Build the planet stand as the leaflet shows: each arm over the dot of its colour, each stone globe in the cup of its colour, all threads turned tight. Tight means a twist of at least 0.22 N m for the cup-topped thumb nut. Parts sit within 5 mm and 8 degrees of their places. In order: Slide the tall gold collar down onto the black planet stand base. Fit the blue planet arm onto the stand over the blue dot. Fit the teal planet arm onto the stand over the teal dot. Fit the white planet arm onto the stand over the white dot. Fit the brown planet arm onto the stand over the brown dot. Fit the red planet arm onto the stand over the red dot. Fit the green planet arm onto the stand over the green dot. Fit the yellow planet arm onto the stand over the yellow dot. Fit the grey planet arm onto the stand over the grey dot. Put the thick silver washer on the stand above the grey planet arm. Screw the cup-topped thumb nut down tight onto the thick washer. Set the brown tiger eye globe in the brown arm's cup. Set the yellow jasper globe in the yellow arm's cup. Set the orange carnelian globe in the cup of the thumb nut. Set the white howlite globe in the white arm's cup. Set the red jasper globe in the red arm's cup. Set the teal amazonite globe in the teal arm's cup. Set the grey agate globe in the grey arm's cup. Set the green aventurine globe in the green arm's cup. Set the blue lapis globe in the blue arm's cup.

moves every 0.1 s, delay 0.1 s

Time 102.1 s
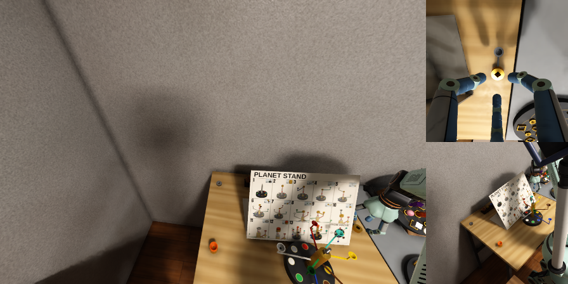C538 R661667326500600500580500440046t500469646i527515646m473515647e606556279

R501515500
R501521500
R501523500
R501519500
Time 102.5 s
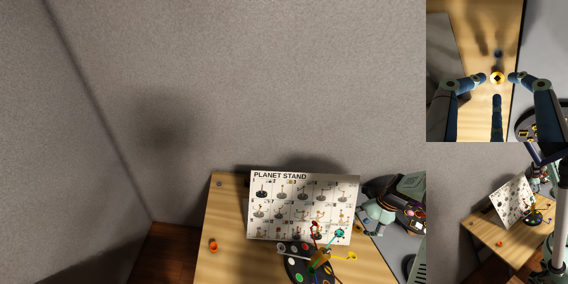C538 R661673326500600500580500440046t500469646i527515646m473515647e608559281

R500513499
R500506499
hold
R500501500
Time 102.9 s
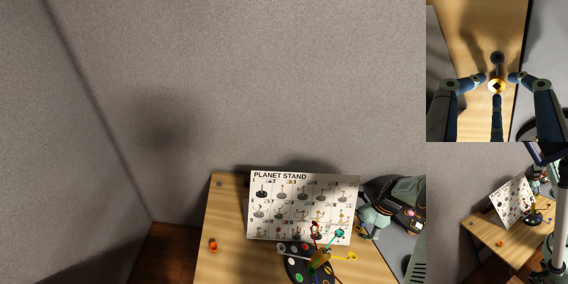C538 R661679326500600500580500440046t500469646i527515646m473515647e609563282

hold
Rm501500500
Rt500511500i490495500m510494500
hold
Rt500511500i490494500m510494500
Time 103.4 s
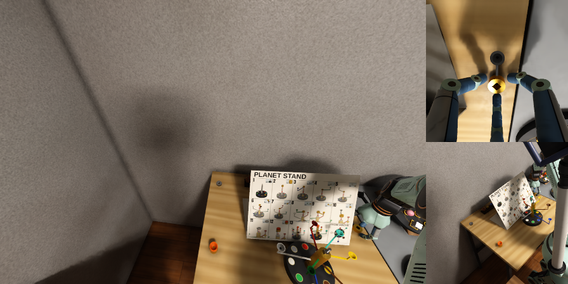C538 R661679326500600500580500440037t500474646i523513647m477513647e610563282

Rt500501500i497498499m504498499
Rt500503498i495497497m507496496
Rt500506497i491495495m511494494
Rt500507496m510494494
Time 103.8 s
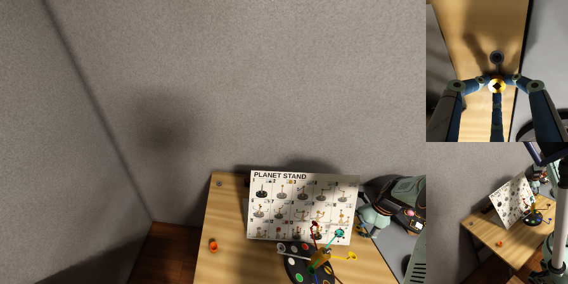C538 R661679326500600500580500440028t500478646i519511646m481511647e610563282

hold
hold
hold
R500497500i491495496
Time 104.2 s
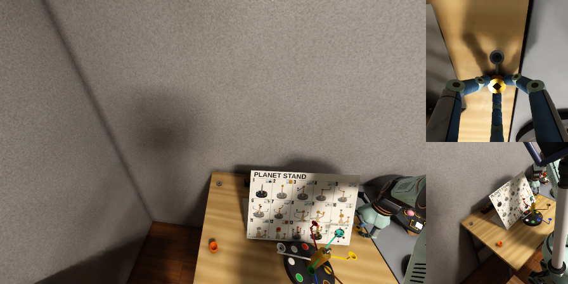C538 R661679326500600500580500440027t500478645i519510646m481511646e610563282

R500483499t500507497i490495495
R501466498
R502449491500499500500
R502440483500497500500
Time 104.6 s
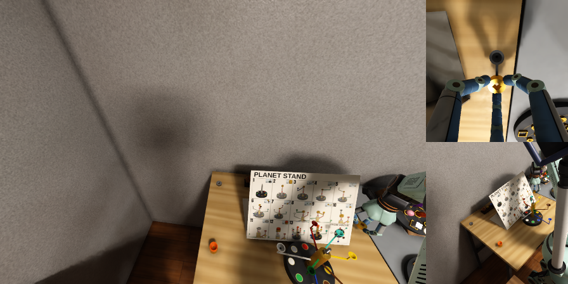C538 R662669325500600500580500440027t500478645i518510646m481510646e608558280

R494441476500493500500
R483448471500489500500
R467457471500486500500
R452464473500484500500
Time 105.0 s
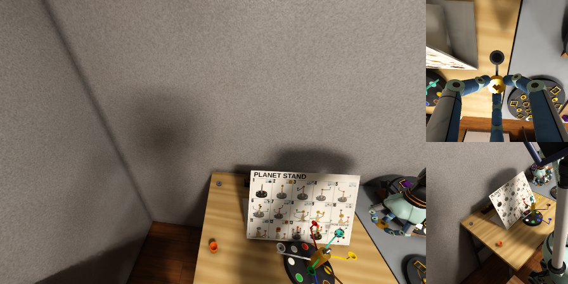C538 R657645314501600501587500450027t500478645i518510646m481510646e599541270

R443472478500483500500
R438476482500482500500
R435480484499482501500
R434483484499482501500m510493496
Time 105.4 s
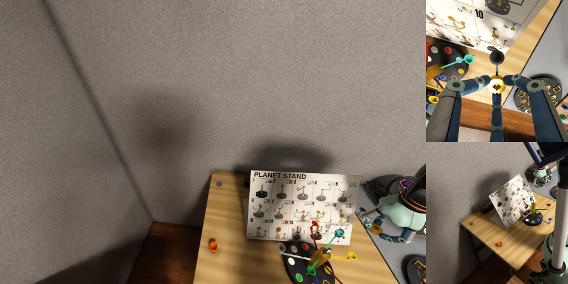C538 R632633305502600502596499474027t500478645i518510645m481510646e580524257

R434486484499483501500
R434488483499484501500
R438492482499486501500
R445495482500488501500
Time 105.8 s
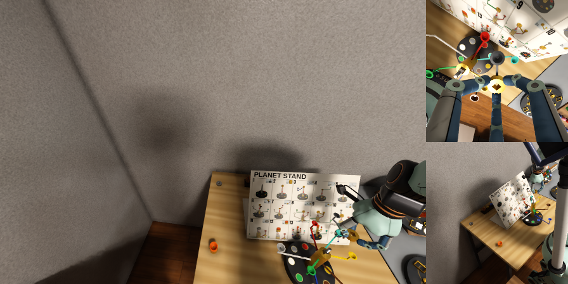C538 R604628298502600501600498498027t500478645i518510645m481510646e561515244

R461498485500493501500
R475501489
R488502494
hold
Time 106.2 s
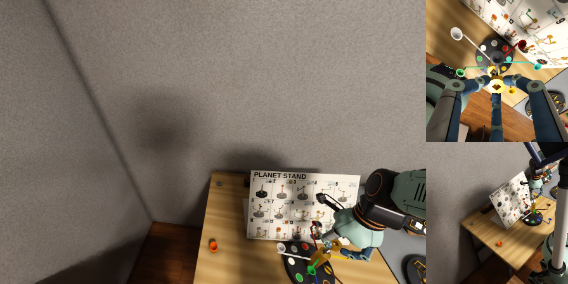C538 R589627292502600502600498507027t500478645i518510645m481510646e553512232

hold
R500499501500500501500i492495496m510494495
hold
R500500500
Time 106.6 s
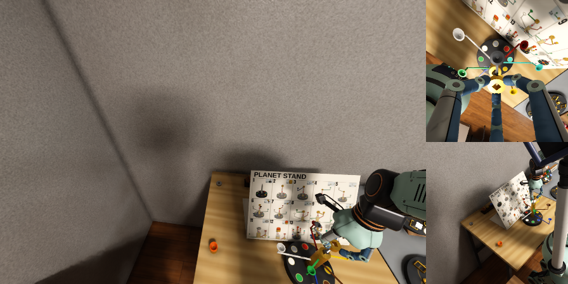C538 R588627292501600502600499507027t500478645i518510645m481510646e552512232

hold
R499501499499500500500
R498502498498501500500
R499504498
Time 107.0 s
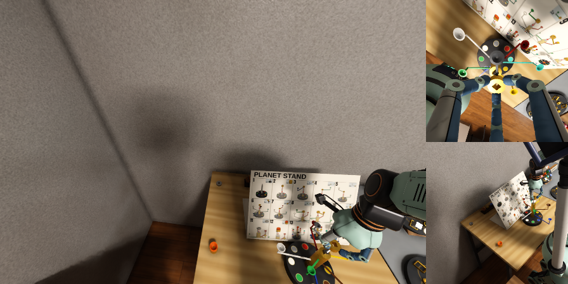C538 R588627292501600501600499506027t500478645i518510645m481510646e553512232

R500505499
R500505500
R500505500
R500506500
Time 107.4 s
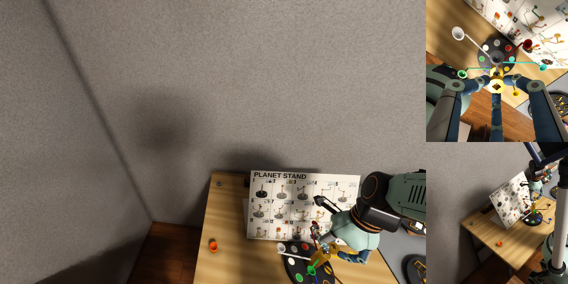C538 R588630292501600500600500506027t500478645i518510645m481510646e553512233

R500506500
R500505500
R500505500
R500505500
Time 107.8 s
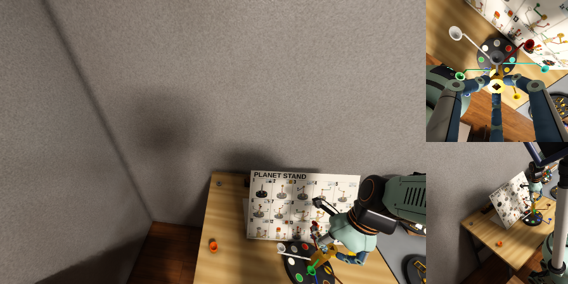C538 R588632292501600500600499506027t500478645i518510645m481510646e554513235

R500505500
R500505500
R500506500
R500506500
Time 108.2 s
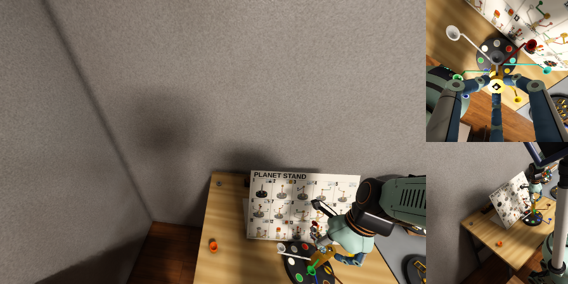C538 R588635292501600500600499506027t500478645i518510645m481510646e555513237

R500505500500503500500
R500505500500505500500
R500505500500504500500
R500505500500502500500
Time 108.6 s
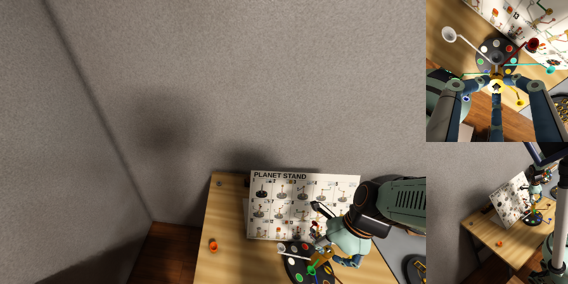C538 R588637291500600500600500501027t500478645i518510645m481510646e556513239

R500505500
R500504500
hold
hold
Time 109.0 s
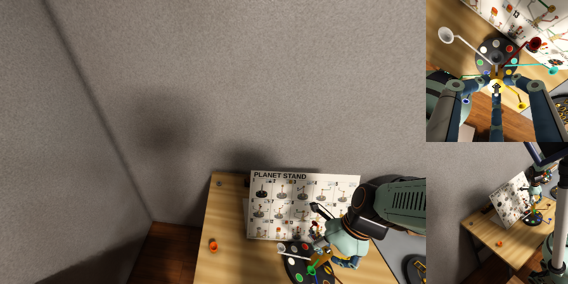C538 R588639291500600500600500500027t500478645i518510645m481510646e557514240

Ri493496497m508495496
Rt500503499i497498499m504498499
Rt500499500i501500500m499500500
Rt500497500i502501500m498501500
Rt500495500i504502500m496502500
Rt500493500i506504500m494504500
Rt500495501
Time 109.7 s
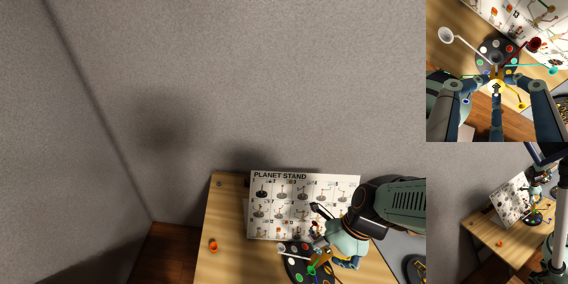C538 R588639291500600500600500500034t500474646i521511646m478511646e557514240

Ri504503501
hold
R500490500
R499477501m500501500
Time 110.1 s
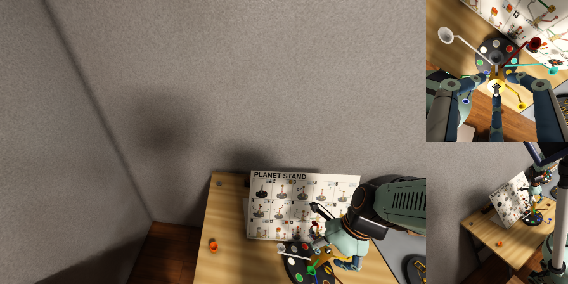C538 R588639291500600499600500500044t500470646i526514646m474514646e557514240

R492470505500499500500
R482468511500498500500
R468473519500495500500
R456480525500492500500
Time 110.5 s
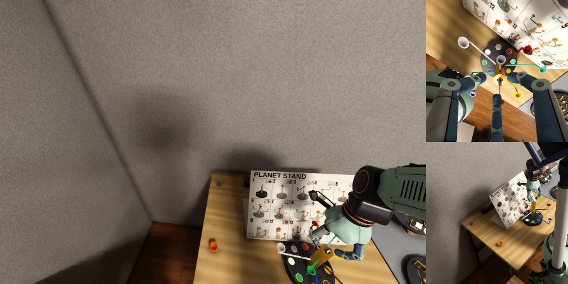C538 R582626295501600500600499502044t500470646i526515647m474515646e553512232

R449489529500491501500
R446496531500490501500
R446504533500489501500
R447509534500488501500
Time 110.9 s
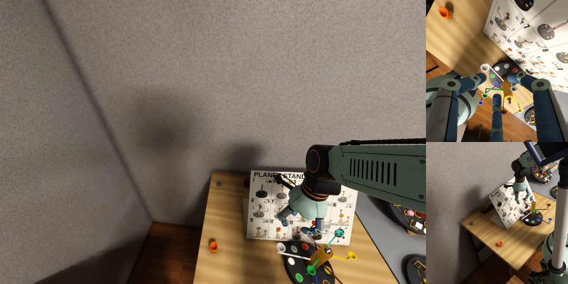C538 R560621308501600500599499517044t500470646i526515647m474515646e553512233

R448513536500488501500
R450516537500488502500
R453520538501487502500
R455523540501487501500
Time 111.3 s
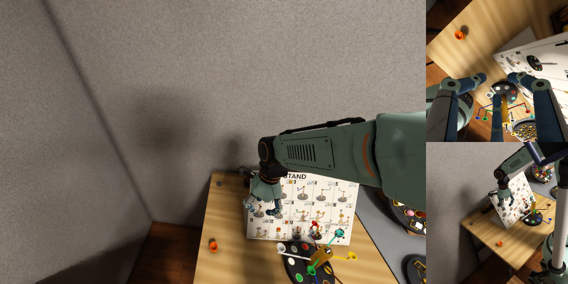C538 R538627323501600499594500534044t500470646i526515647m474515646e551516250

R459525542501487501500
R462528544500487501500
R466530546500488501500
R470532547501488501500
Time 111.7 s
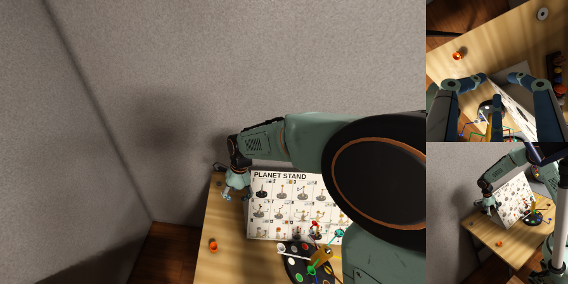C538 R521638342501600499586500552044t500470646i526515647m474515646e543526270

R475534549501488501500
R480535550501488501500
R485536552501489501500
R489536553501490501500
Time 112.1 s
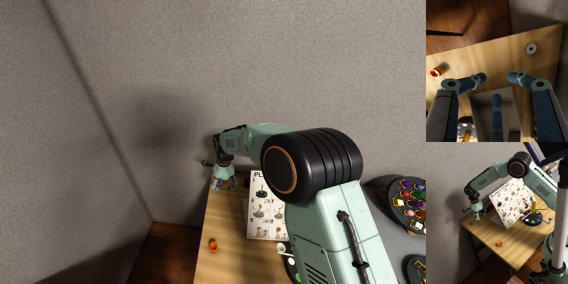C538 R510651363500600499575501566044t500470646i526515647m474515646e534543290

R495535551501491501500
R500533548501493500500
R503526538
R503519526
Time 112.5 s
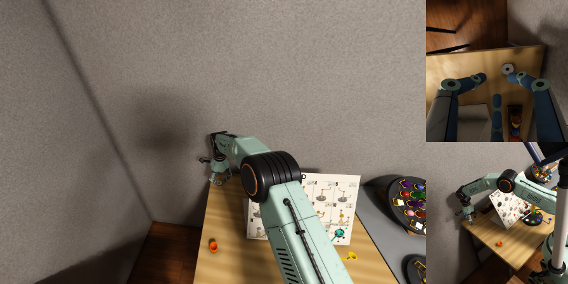C538 R508665384501600498567501574044t500470646i526515647m474515646e531569305

R503511513
R502505505
hold
hold
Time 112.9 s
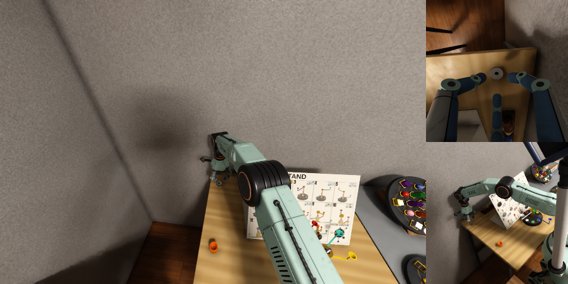C538 R509669389500600499567500574044t500470646i526515647m474515646e530580309

hold
hold
R500509500
R500518499501499501500
R500523499
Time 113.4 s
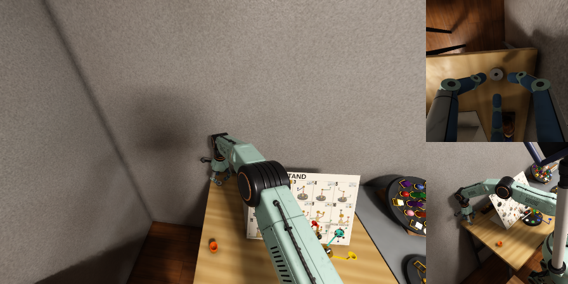C538 R509671389500600500567500574044t500470646i526515647m474515646e530580310

R500521499
R499516500
R499510500
R500505500
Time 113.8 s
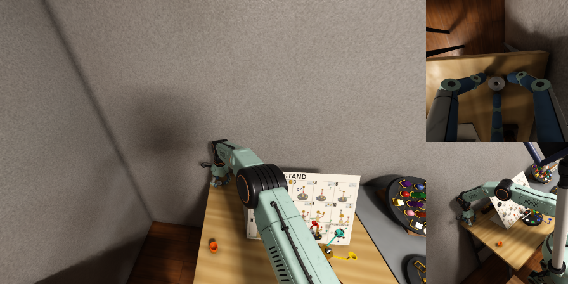C538 R509679389500600500566500575044t500470646i526515647m474515646e530584310

hold
Ri501501500
hold
Rt500506500i495498500m505497500
Rt500512500i490495500m510494500
Rt500512500
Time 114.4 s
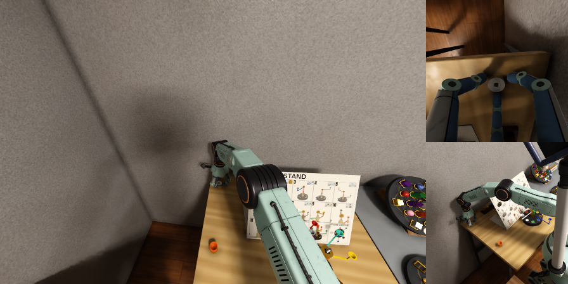C538 R509680389500600501566500575040t500473647i525514646m476514646e530585311

Rt500502499i498499499m502499499
Rt500504498i495497498m506497498
Ri494496497m507496497
Rm506496498
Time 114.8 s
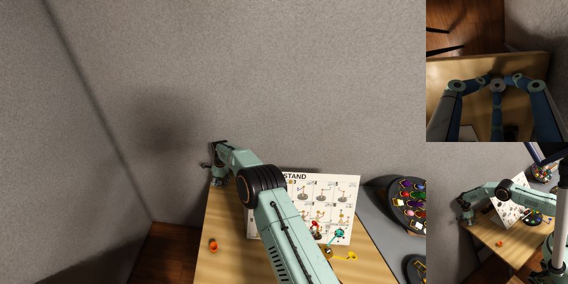C538 R509680389500600500566500575028t500479646i519511646m481511646e530585311

Ri494497498
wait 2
R500484499500502500500i495498498
R500467495500503500500
R500453484500506500500
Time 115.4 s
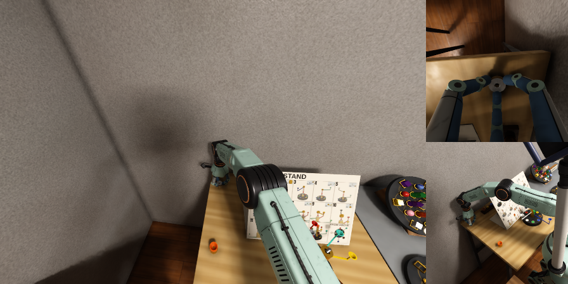C538 R509677388500600500567500574027t500479646i519510646m481511646e530583310

R502447470500508500500
R505450459500510500500
R508457450499511500500
R511463445499511500500
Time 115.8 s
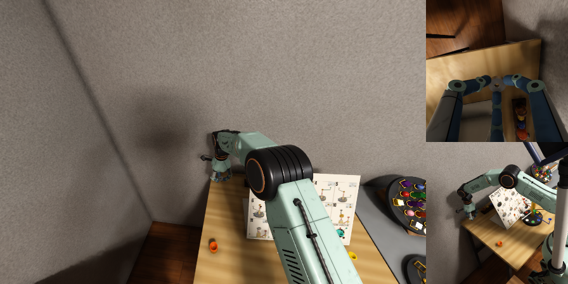C538 R510657377499600501575500566027t500479646i519511646m481511646e532558300

R515466443499512500500
R520469444499512499500
R525470445499513499500
R531472446499513500500
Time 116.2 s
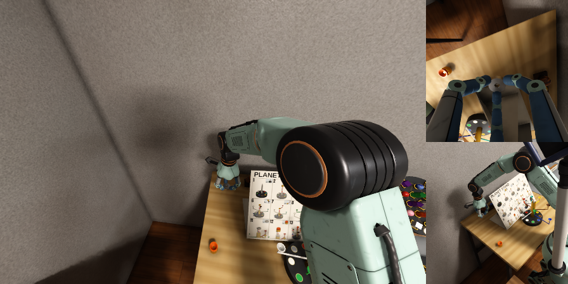C538 R516642353500600502585499552027t500479646i519511646m481511646e538534281

R535474449499513500500
R540476452499513500500
R544478454499513500500
R548482457499513500500
